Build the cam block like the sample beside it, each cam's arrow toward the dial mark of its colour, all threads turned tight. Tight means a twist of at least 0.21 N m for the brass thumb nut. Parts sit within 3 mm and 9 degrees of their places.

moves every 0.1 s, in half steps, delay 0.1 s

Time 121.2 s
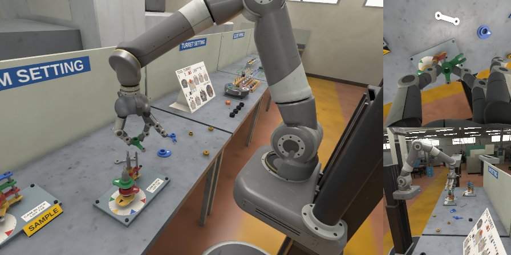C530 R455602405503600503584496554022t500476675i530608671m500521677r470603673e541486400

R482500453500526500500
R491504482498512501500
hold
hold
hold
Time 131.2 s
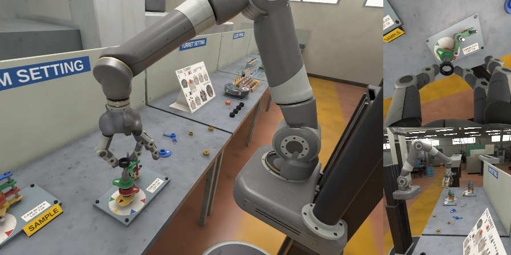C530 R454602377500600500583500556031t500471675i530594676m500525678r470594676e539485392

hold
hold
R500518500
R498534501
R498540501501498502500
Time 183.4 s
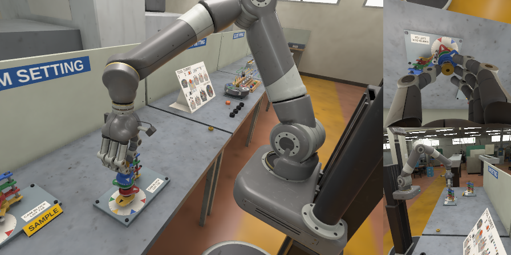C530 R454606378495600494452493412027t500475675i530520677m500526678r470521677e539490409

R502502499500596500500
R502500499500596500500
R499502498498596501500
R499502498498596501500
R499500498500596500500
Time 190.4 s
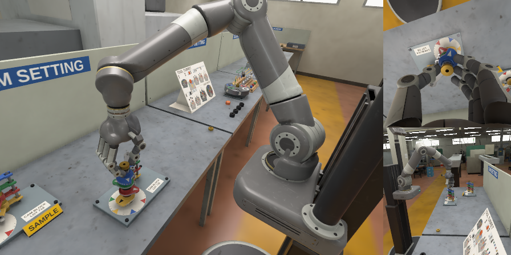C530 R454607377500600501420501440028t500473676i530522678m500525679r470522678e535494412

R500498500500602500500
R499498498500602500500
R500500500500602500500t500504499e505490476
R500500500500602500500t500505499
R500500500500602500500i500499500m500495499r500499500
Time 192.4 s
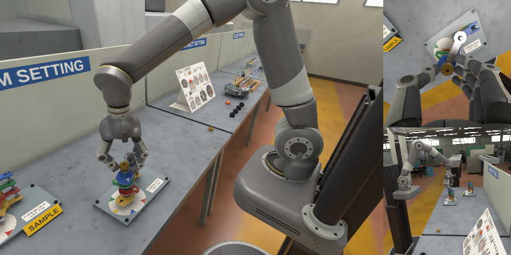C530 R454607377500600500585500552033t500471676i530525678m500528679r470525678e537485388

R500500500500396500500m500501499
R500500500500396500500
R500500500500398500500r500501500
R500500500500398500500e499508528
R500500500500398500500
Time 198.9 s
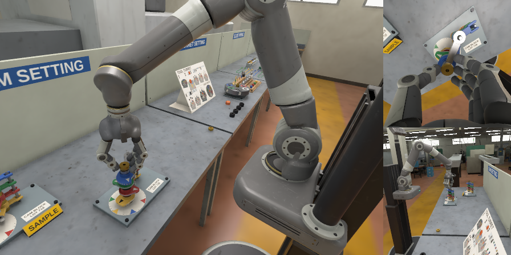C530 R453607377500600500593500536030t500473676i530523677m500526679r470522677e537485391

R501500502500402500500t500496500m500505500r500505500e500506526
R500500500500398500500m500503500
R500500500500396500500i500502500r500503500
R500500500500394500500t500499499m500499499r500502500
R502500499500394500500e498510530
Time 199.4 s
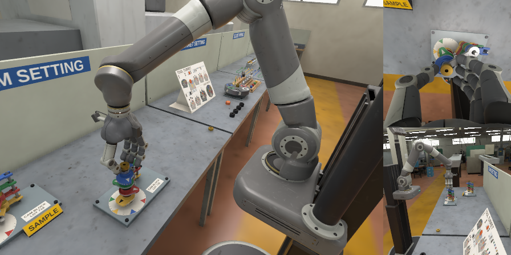C530 R454607378500600500537500593039t500469677i530528677m500531679r470527677e536487396

R500500500500394500500r500501501
R498500501500394500500
R500500500500394500500e496512531
R500500500500394500500
R500500500500394500500
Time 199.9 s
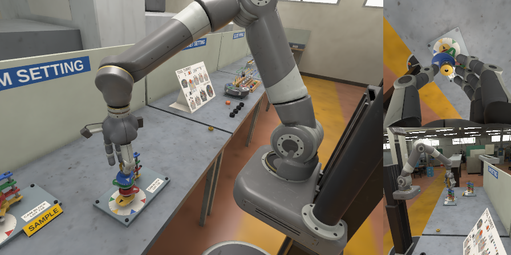C530 R453607377499600500440500580038t500468676i530529678m500529678r470529678e536489404

R500500500502394499500e494516532
R502500499502396499500
R500500500500398500500
R500500500499400498500e493524540
R500500500500400500500
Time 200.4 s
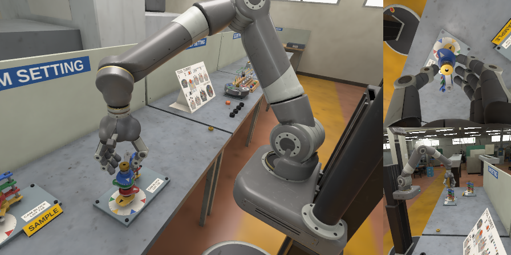C530 R453607377499600500400499492038t500468676i530529678m500529678r470529678e535493412

R498502501500398500500e494524535
R502500499502398499500
R502500499502398499500
R500500500500398500500e495520524
R500500500500400500500
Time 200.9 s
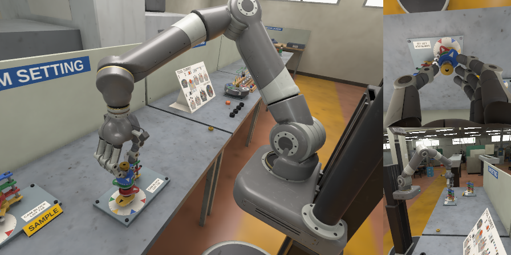C530 R453607377500600500451500413038t500468676i530529678m500529678r470529678e534499421

R501500502500402500500
R502500499500404500500e494518522
R500500500502404499500
R500500500502402499500
R500500500500402500500e496518518
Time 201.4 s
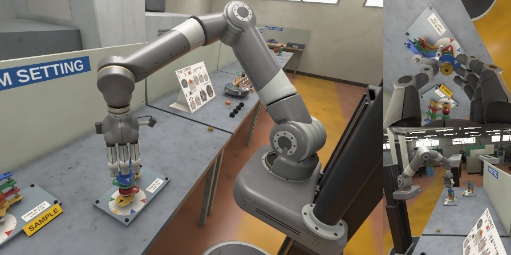C530 R454607377500600500542500409038t500468676i530529678m500529678r470529678e532504427

R500500500500404500500r500498499
R501500502500404500500t500505500i500496500m500496500r500494499e495522519
R502500499500402500500e489544539
R500500500500418500500m500496500r500496500e487554543
R500502503500458500500t500504500i500497500m500496500
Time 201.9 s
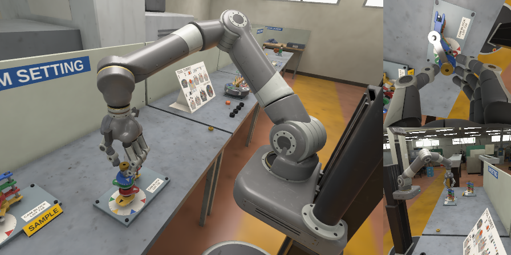C530 R454606377500600500598500480033t500471676i530526678m500527678r470525678e531511434

R500500500500488500500t500502499i500501500m500501500r500501500
Rt500506498i500498499m500498499r500498499
Rt500510497i500496499m500495499r500496499
R502500499500516500500t500511497m500495499
R502500499500554500500t500511496i500496499m500493498r500495499e505474481
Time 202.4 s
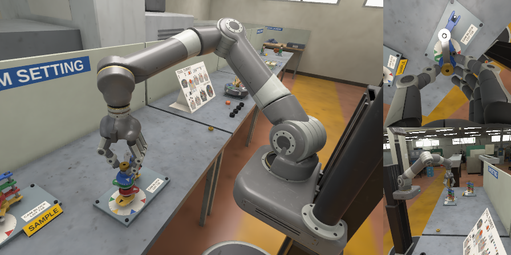C530 R453607377500600500600500499028t500474675i530524677m500526678r470522677e530515436

R502500499500584500500t500510497i500497500
R503500498500594500500t500508498
R503498498500596500500t500507498i500500501r500500501
R502498499500598500500t500506498m500494499e503488490
R500500497500598500500t500505498i500502500m500495499r500502500
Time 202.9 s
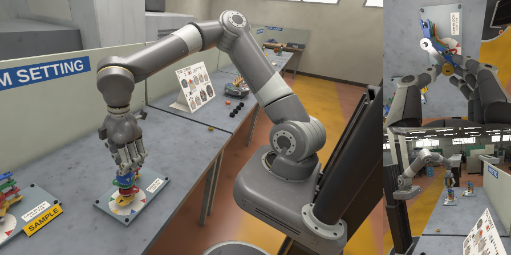C530 R453607378500600500575500434027t500475675i530519677m500526678r470518676e531509432

R502500499498598501500t500504499m500496499r500502500
R500498497498598501500t500503499i500502500e506486488
R500498497500600500500
R499500498500600500500t500505498e502486486
R499500498500600500500t500506498i500499500m500495499
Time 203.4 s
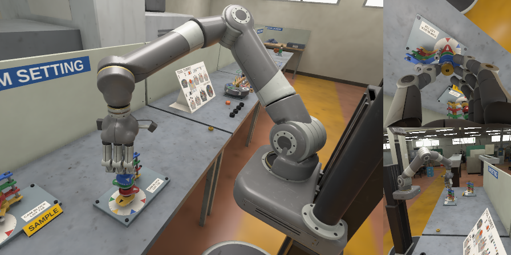C530 R454607377500600500490500400028t500474675i530522677m500526678r470520677e532505428

R500500500500598500500r500499500
R499500498500600500500t500507498e505484484
R499498498498600501500
R498498501498600501500
R497500500500600500500e504484479
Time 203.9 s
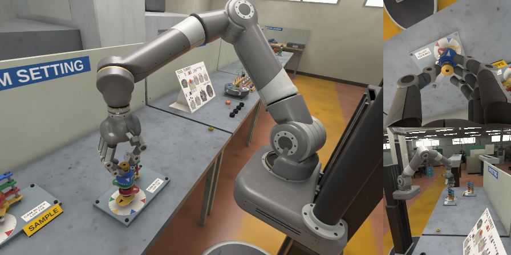C530 R454607377500600500413500450028t500474675i530521677m500525678r470519677e533501423

R497500500500600500500t500506498
R498500501500600500500i500501500m500496499r500501500e508474461
R498498501501602502500
R498498501501604502500t500505499
R498500501500604500500
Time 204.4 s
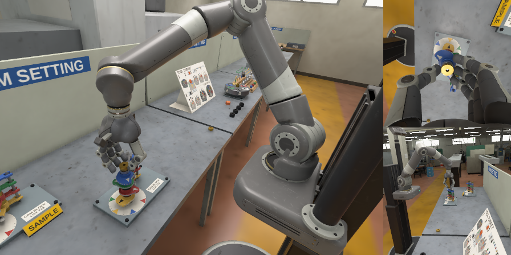C530 R454607377500600500410500543028t500474675i530521677m500525678r470520677e535495414

R498500501500604500500t500506498
R498498501500604500500t500506498
R500498503498604501500e505486474
R500500503500604503500
R500500503500606500500
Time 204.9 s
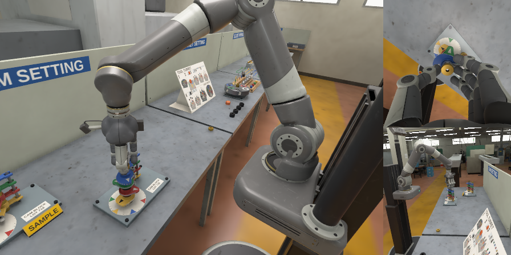C530 R454607377500600500487500599028t500474675i530522677m500526678r470520677e536490405

R500498503500606500500r500499500e501490474
R500498503500604500500t500505499
R501500502500604500500t500502500m500498500r500499500
R501498502500598500500t500499500i500501500m500501500r500501500
R501498502500532500500t500498500i500502500m500502500r500503500e502498496
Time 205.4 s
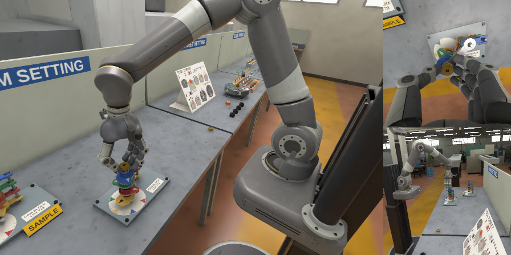C530 R453607377500600500577500564028t500474676i530522677m500526678r470519677e536487397

R501500502500448500500t500497500i500504500m500503500r500505500
R501500502500404500500t500496500i500504500m500504500r500505500
R502500499502394499500m500502500e498510530
R502500499502394499500i500502500
R498500501500394500500i500502501r500504501
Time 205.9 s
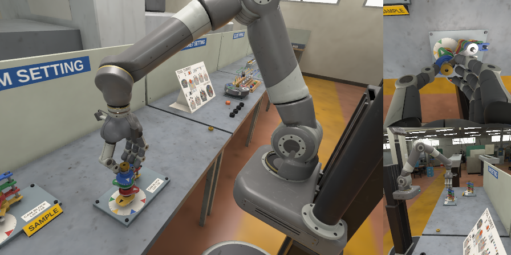C530 R454606377500600500547500588037t500470676i530526677m500530678r470525677e536488401

R498500501500396500500i500503501
R500500500500394500500r500504501e497514532
R502502499500394500500
R501500502500396500500t500499500
R500500500499396498500i500501500e496518534
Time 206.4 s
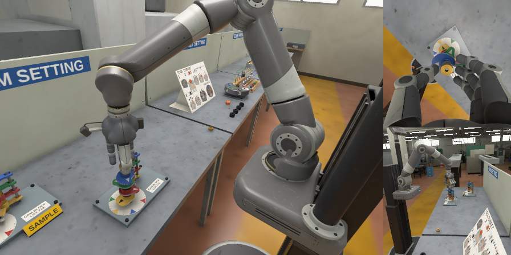C530 R454607377499600500450499586037t500469676i530529678m500530678r470529678e535491408

R499500498499398498500
R500500500500400500500e496520531
R500500500500400500500
R502500499500400500500
R500500500500400500500e494518525
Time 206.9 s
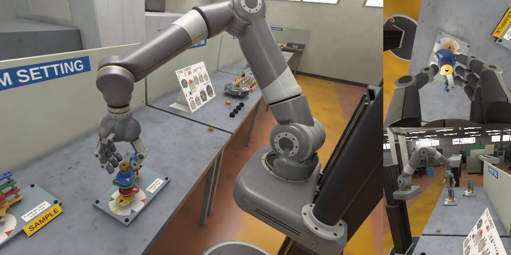C530 R454607377500600500400500506038t500468676i530529678m500530678r470529678e534496417

R500500500502400499500
R500500500502400499500
R500500500500400500500e494520525
R500500500500400500500
R501500502500400500500
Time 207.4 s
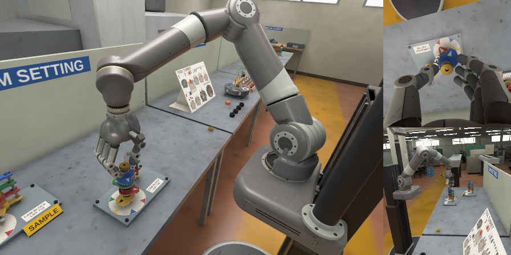C530 R453606377500600500438500422038t500468676i530529678m500530678r470529678e533501423

R502500499500400500500e496520521
R502500499500402500500
R500502503500404500500
R500500500502404499500e494516515
R499500498502404499500t500502500i500499500m500498500r500499500
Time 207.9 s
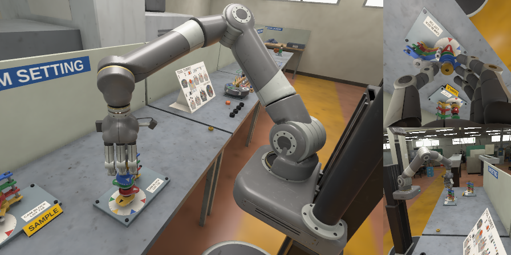C530 R454607377500600500527500404038t500468676i530530678m500530678r470529678e532506429

R500500500500404500500t500505500i500495500m500494500r500495500
R500500500500404500500
R501500502500424500500t500505500i500495500m500495500r500495500e499512511
R500500500500462500500t500502500i500500499m500499500r500500499
R500500500t500505498i500499499m500497498r500499499
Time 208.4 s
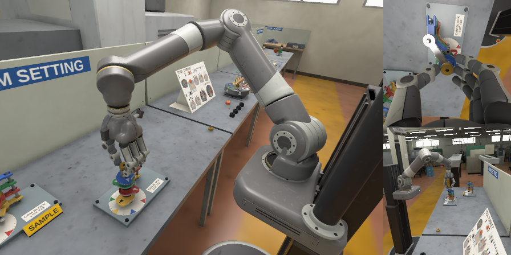C530 R454607377500600500591500459030t500472676i530525678m500525679r470525678e531509432

Rt500509497i500497499m500495498r500497499
Rm500494498
R502500499500520500500t500513495i500495499m500492498r500495499e505482484
R502500499500564500500t500516494i500494498m500489497r500494498e514444446
R503500498500596500500e519420413
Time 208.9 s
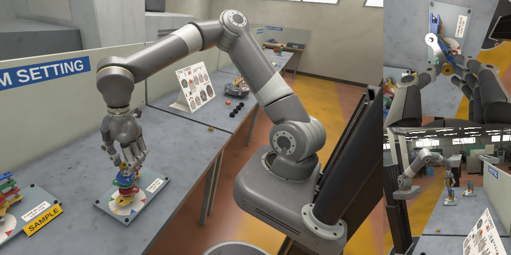C530 R453607377500600500590500457027t500475675i530522677m500525678r470521677e531508431

R502498499500604500500t500517494i500495499m500486496r500495499e517434421
R502496499500604500500
R500498497498604501500t500517494i500497500r500497500
R500498497500604503500t500517494m500484496
R500498497501604502500i500498500r500498500
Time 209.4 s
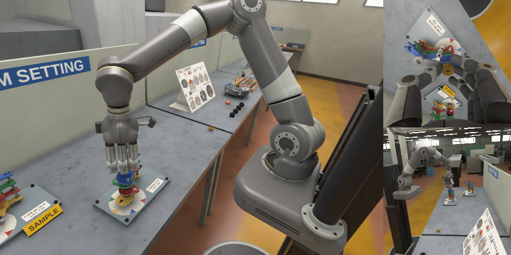C530 R454607378500600500518500402026t500477675i530515675m500526678r470515675e535494414

R499498496500604500500
R498498497500604500500e502488473
R498498497500604500500t500515495
R496498498500604500500i500501500r500501500
R496498498501602502500t500514496m500485496
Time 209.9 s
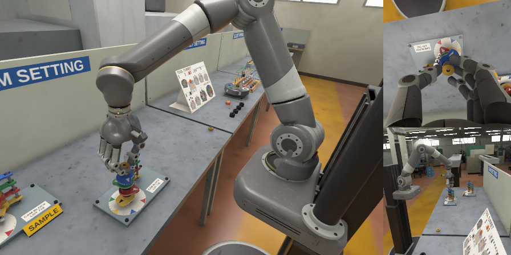C530 R454607378500600500428500431026t500477675i530513675m500526679r470513675e536490406

R496498498501602502500t500513495i500502500m500486496
R496498501500604500500t500513495r500502500
R496500501500604500500
R496498501501604502500e501494479
R497498502501604502500t500514495i500500501
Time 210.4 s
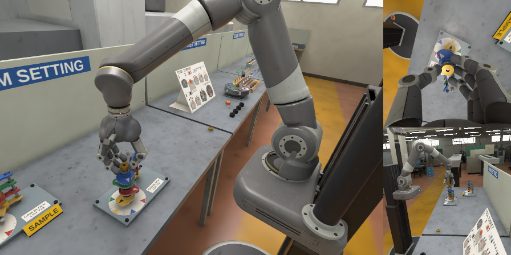C530 R454607377500600500402500521026t500476676i530515675m500525679r470515675e536487397

R497500502498606501500
R497498502498606501500
R498498504500604500500
R498500504500604500500
R498498504500606500500
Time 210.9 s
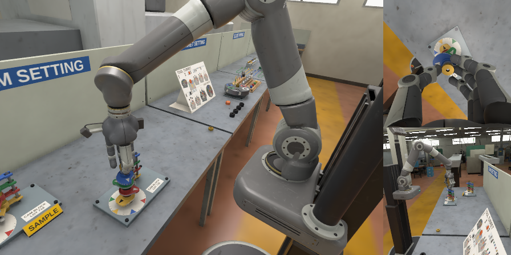C530 R454607377500600500464500593026t500476676i530515676m500526679r470515675e537486391

R498498504500606500500
R498500504501604502500
R499500506500604500500t500508498m500492498e499498486
R499500506500606500500t500501500m500498500
R499500506500594500500t500499500i500501500m500501500r500501500
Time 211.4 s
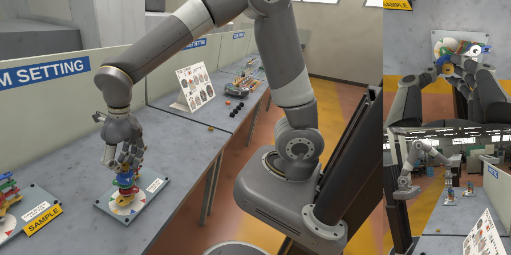C530 R454607377500600500557500582026t500476676i530515676m500526679r470515675e537485385

R501500504500552500500t500498500i500503500m500503500r500503500
R502500503500516500500t500497499i500505500m500504499r500505500
R500500503t500495500i500510501m500506500r500508501
Rt500495499i500510501m500502499r500509501
Ri500508501r500508502
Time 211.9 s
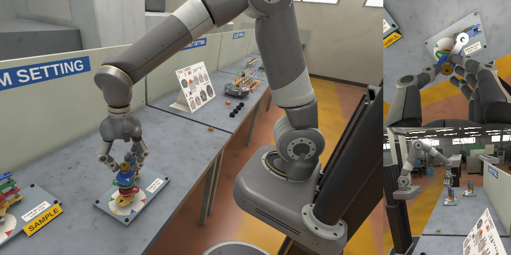C530 R454607377500600500586500550035t500471676i530520676m500530679r470520675e537484383

R502492499t500496500i500508501m500501500r500508502
R503470500m500502500r500506502
R509450511500494500500
R524446537502478499500
R541458567502462499500r500501500
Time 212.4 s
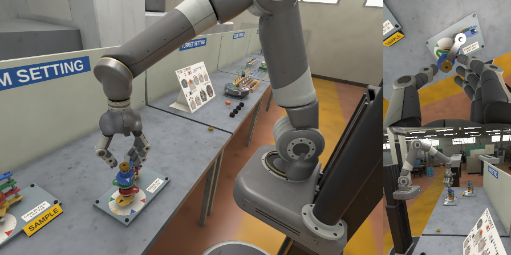C530 R454601378499600500585500552042t500466676i530531678m500532678r470531678e540482383

R553490588500452497500r500501500
R560518598500444497500
R558530599502442499500
R561528599502442499500
R563528598502442499500
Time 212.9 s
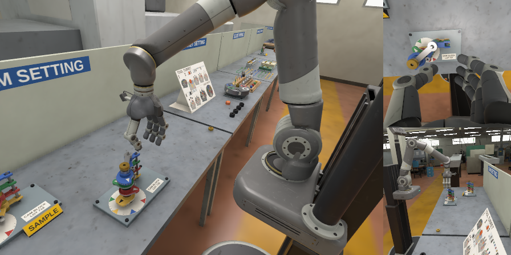C530 R468599402500600501553499585043t500466676i530531678m500532678r470532678e551479387

R561528599502442499500
R561528599503442498500
R561528599504444499500
R561528599503442500500
R560528598503442500500e515506539
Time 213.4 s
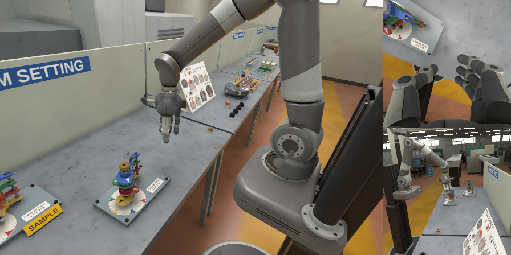C530 R485607429500600503501497600043t500466676i530531678m500532678r470532678e556478393

R562528596503442500500
R563528598503442500500
R561528599503442500500
R561528599503444500500
R561528599503444500500
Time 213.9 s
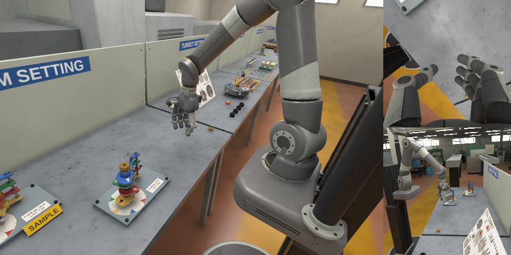C530 R502615456497600503447496585043t500466676i530531678m500532678r470532678e560481406

R563528598503442500500
R561528599503442500500
R561528599503442500500
R561528599503442500500e542536574
R563528598501442502500
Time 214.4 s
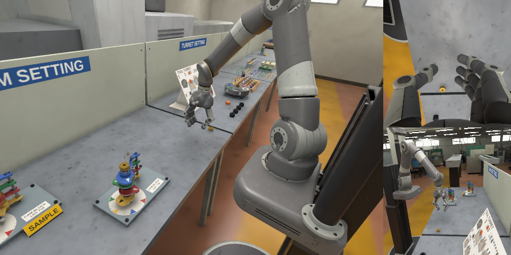C530 R519623484495600502411495545043t500466676i530531678m500532678r470532678e566488424

R563528598501442502500
R560528598501444502500
R558528595501444502500
R553528585503450500500
R535532556503468500500
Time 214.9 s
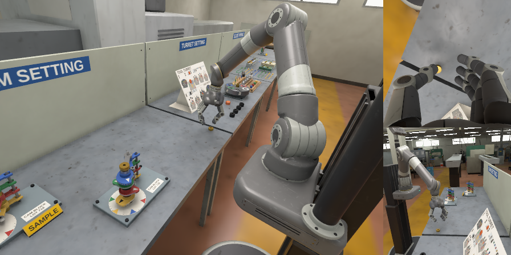C530 R536631511493600498401493492043t500466676i530531678m500532678r470532678e579502444

R515530526503484500500
R503516508
hold
R502500499500500500500
hold
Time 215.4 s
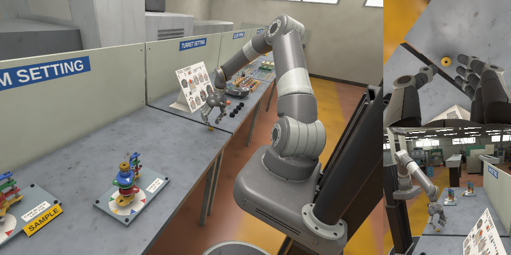C530 R541637519493600499403493476043t500466676i530531678m500532678r470532678e582509450

hold
R500514497
R500530497
R502540499
R502538499t500504500i500497500m500495500r500496500
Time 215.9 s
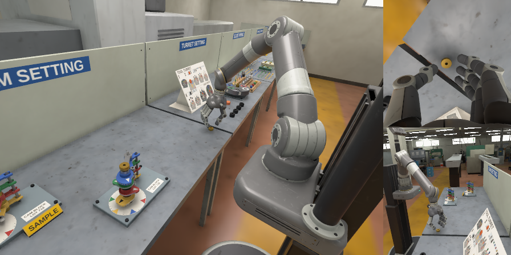C530 R541640519493600498403493476043t500466676i530531678m500532678r470532678e582510451

R500530497t500505500i500496500r500495500
R499522498t500505500i500496500m500495500r500495500
Rt500505500i500496500m500495500r500495500
R500502500t500505500i500496500m500495500r500495500
Ri500496500
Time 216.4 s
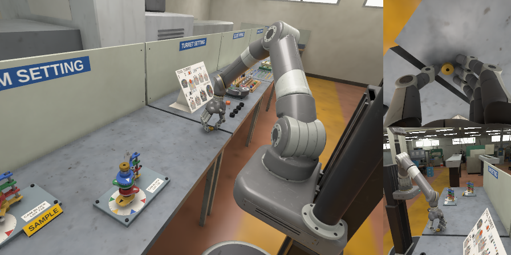C530 R541647519493600498403493476033t500471676i530527678m500527678r470526678e582514454

R499502498500500500500t500501499i500501500m500499499r500500499
Rt500504498i500500499m500497499r500499499
Rt500508497i500498499m500496498r500497499
R499498498t500509497m500495498
R498478497500498500500t500508498i500497500
